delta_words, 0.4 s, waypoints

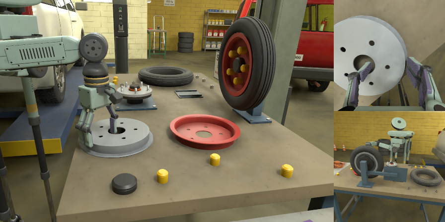R -181 318 633, 0 100 0, -58 0 -81, 87. Base. Camera 357, 1 35 93, 100 -3 0

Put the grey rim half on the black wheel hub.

R right 0 close 24 B500500500
